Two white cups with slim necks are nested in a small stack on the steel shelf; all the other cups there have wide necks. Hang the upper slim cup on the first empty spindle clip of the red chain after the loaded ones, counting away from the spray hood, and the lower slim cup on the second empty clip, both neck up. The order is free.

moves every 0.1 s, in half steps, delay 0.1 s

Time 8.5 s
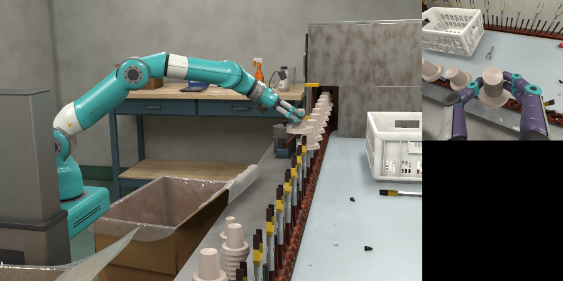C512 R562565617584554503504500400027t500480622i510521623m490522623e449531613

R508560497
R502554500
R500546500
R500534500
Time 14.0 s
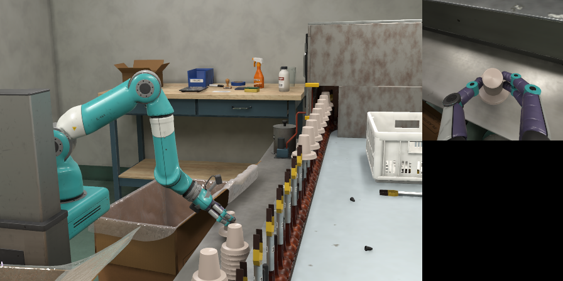C512 R511639620576564506508500400026t500479622i510519623m490521623e454540616

R511394493500502502500
R515388491
R519384486500504502500
R523384484500504502500
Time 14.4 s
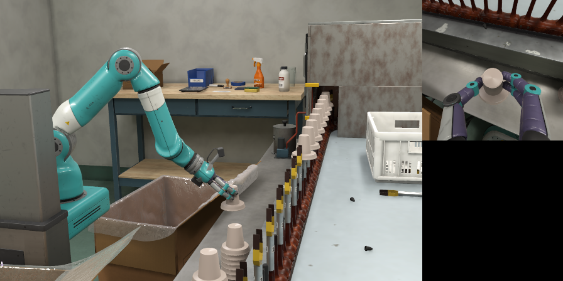C512 R513617619576565506507500400026t500479622i510519623m490521623e442524614

R529386481500506502500
R534390479498506502500
R538394475498506502500
R542398470500506502500
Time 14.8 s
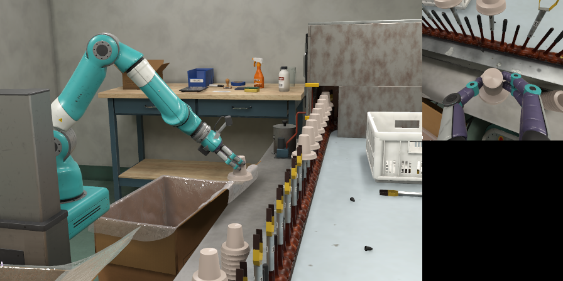C512 R520594615575566503504500400026t500479622i510519623m490521623e429513612

R547402466500508502500
R553406463500508502500
R557418459500510502500
R557434459500508502500
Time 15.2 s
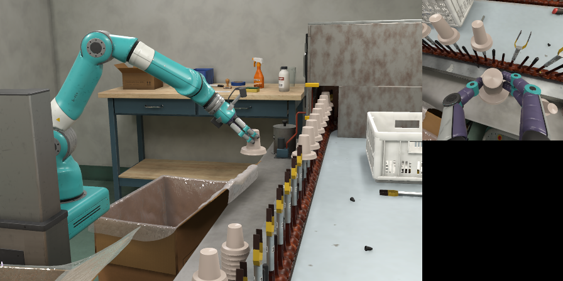C512 R530573608574567499498500400026t500479622i510519623m490521623e426512610

R553452463500508500500
R544468470500506500500
R525484482
R509494493
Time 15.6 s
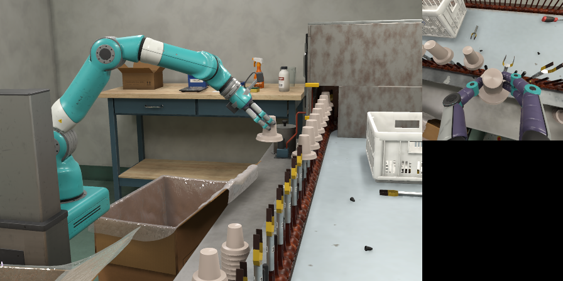C512 R539564600573568495494500400026t500479622i510519623m490521623e432516607

hold
hold
R517494488500502498500
R536486475500504496500
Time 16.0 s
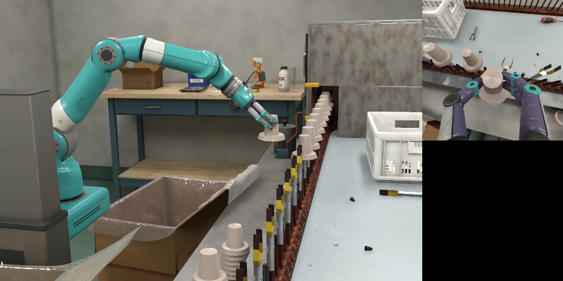C512 R540564600573568495493500400026t500479622i510519623m490521623e433516607

R553488463500506496500
R559494459499506494500
R555508461500506496500
R547522468500506496500
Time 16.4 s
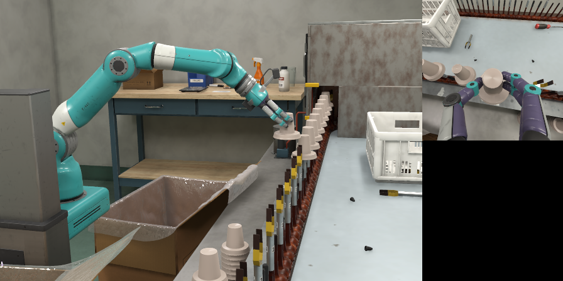C512 R549562593575566493490500401026t500479622i510519623m490521623e441523605

R534540477
R519550486
R507554493
R502554498
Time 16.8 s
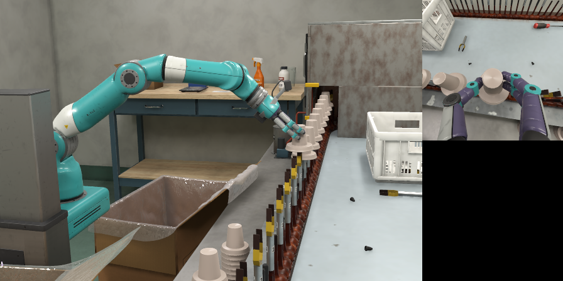C512 R557570588575565491487500401026t500479622i510519623m490521623e449532602

R500548500
R500540502
R500530502
R500524500
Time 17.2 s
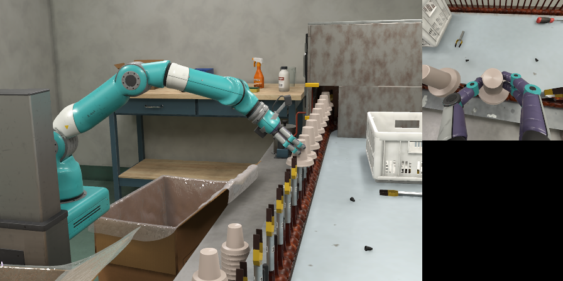C512 R557580588576565490487500401026t500479622i510519623m490521623e449533602

R500512500
hold
hold
R500500500
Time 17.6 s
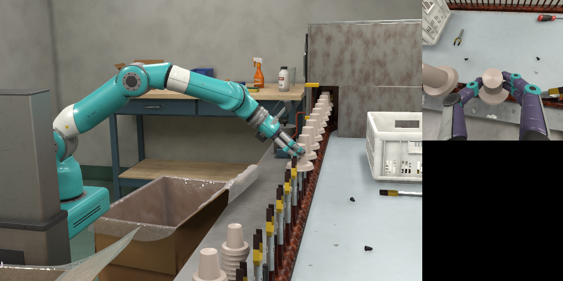C512 R557582588576565490487500401026t500479622i510519623m490521623e450533602

Rt500508498i500494498m500493498
Rt500503499i500498499m500498499
R496496500t500499500i500501500m500501500
R490490501t500498500i500502500m500502500
R482480502t500497500i500503500m500503500
R466464505t500496500i500504500m500504500
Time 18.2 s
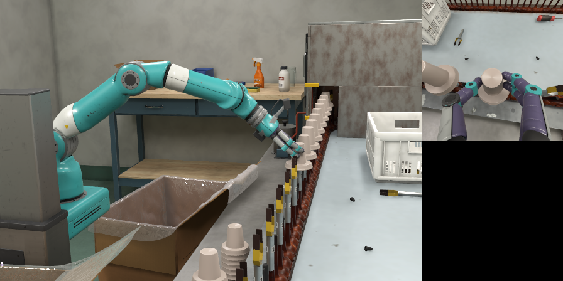C512 R556581588576565490487500401031t500477622i510521623m490523623e449532602

R448450506t500488500i500513500m500512500
R429442510500500502500t500481500i500520500m500519500
R419442511m500516500
R419448511
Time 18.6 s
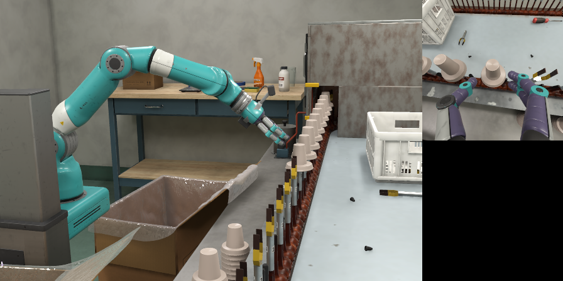C512 R546572589576565490487500401050t500467622i510531623m490532624e440522603

R429460510
R442472507t500498500
R456480506
R476490502
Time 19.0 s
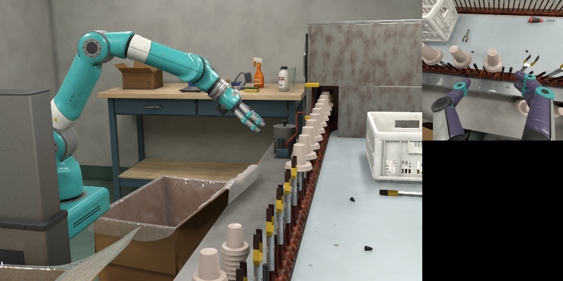C512 R530563591576565490487500401071t500457622i510542623m490542623e425511605

hold
hold
hold
hold
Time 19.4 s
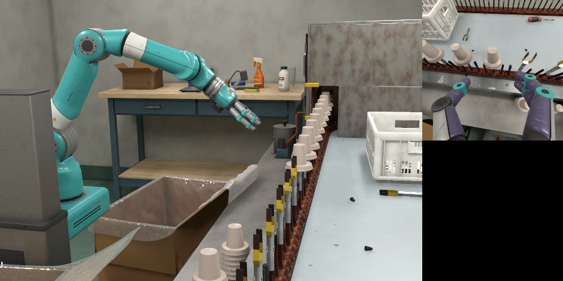C512 R529562592575565490487500401071t500457622i510542623m490542623e422510606

hold
hold
hold
hold
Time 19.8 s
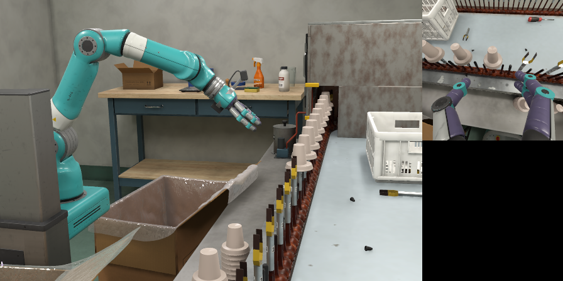C512 R529562592575565490487500401071t500457622i510542623m490542623e422510606

hold
hold
hold
hold
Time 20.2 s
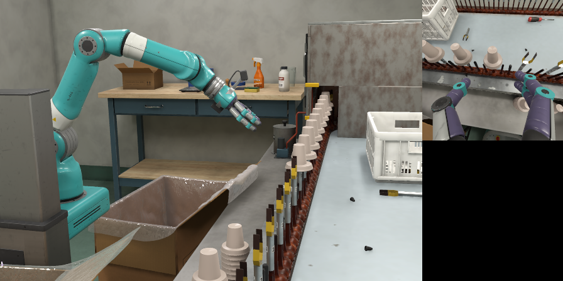C512 R529562592575565490487500401071t500457622i510542623m490542623e422510606

hold
hold
hold
hold
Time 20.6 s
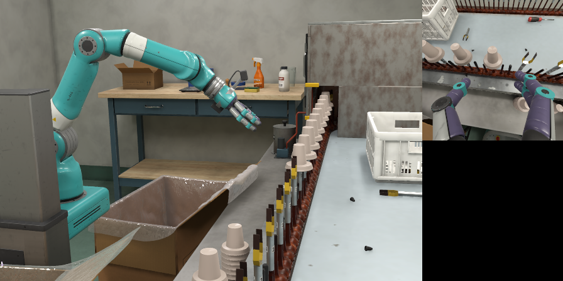C512 R529562592575565490487500401071t500457622i510542623m490542623e422510606

done
